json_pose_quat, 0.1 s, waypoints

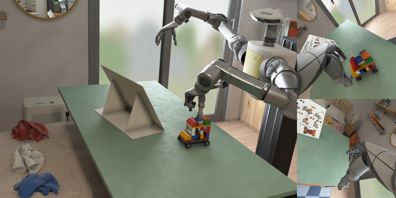R 510 -439 327, 0 0 -100, 100 0 0, 104, tips 9 -10 133, 25 112 135, 6 113 135, -11 113 131. L 508 368 172, -2 -2 -100, -27 96 -1, 40, tips 13 -12 128, 16 -90 130, 7 -47 80, -11 -43 71. Base. Camera 918 1754 749, -13 -93 -34, -99 12 6
{"right": {"position": [0.510, -0.439, 0.327], "rotation": [0.000, -0.707, -0.707, -0.002], "gripper": 0.104, "thumb": [0.009, -0.010, 0.133], "index": [0.025, 0.112, 0.135], "middle": [0.006, 0.113, 0.135], "ring": [-0.011, 0.113, 0.131]}, "left": {"position": [0.508, 0.368, 0.172], "rotation": [0.011, 0.135, -0.991, 0.009], "gripper": 0.040, "thumb": [0.013, -0.012, 0.128], "index": [0.016, -0.090, 0.130], "middle": [0.007, -0.047, 0.080], "ring": [-0.011, -0.043, 0.071]}, "base": [0.000, 0.000, 0.000]}

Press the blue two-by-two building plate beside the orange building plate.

{"right": {"position": [0.511, -0.439, 0.327], "rotation": [0.000, -0.707, -0.707, -0.001], "middle": [0.007, 0.113, 0.135]}, "left": {"position": [0.508, 0.367, 0.171], "gripper": 0.039, "thumb": [0.013, -0.012, 0.129], "index": [0.016, -0.089, 0.130], "ring": [-0.011, -0.044, 0.070]}}
